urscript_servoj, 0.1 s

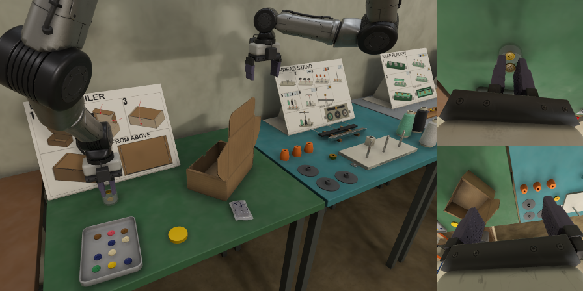R joints 8 33 -38 115 30 -99 45, 350 -201 299, 0 0 -100, 0 -100 0, 94. L joints -3 32 -32 67 33 -51 10, 280 373 45, 0 0 -100, -10 -99 0, 17. Torso joints 712. Base. Camera -447 379 541, 78 -40 -48, -45 -89 0
servoj([0.1340, 0.5675, -0.6633, 2.0043, 0.5312, -1.7207, 0.7810]) # right
rq_move(0) # right
servoj([-0.0582, 0.5615, -0.5568, 1.1761, 0.5697, -0.8901, 0.1682]) # left
rq_move(209) # left
set_torso([0.712])
set_base([0.000, 0.000, 0.0000])

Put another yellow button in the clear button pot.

servoj([-0.0571, 0.5613, -0.5567, 1.1755, 0.5700, -0.8902, 0.1677]) # left
rq_move(179) # left
set_base([0.000, 0.000, 0.0001])
